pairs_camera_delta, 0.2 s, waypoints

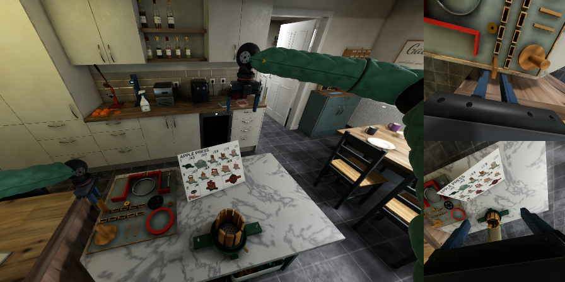R 135 -143 659, 0 83 56, 99 -6 8, 110. L -601 296 755, 0 83 56, 21 55 -81, 26. Base. Camera 824, 0 -83 -56

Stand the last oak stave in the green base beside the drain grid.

R: position x=+0 y=+0 z=+0 rotation rx=+0.0 ry=+0.0 rz=+0.1 | L: position x=+0 y=+25 z=+17 rotation rx=+0.1 ry=+0.5 rz=+0.6 | base forward=+0 left=+0 turn_left=+0.0
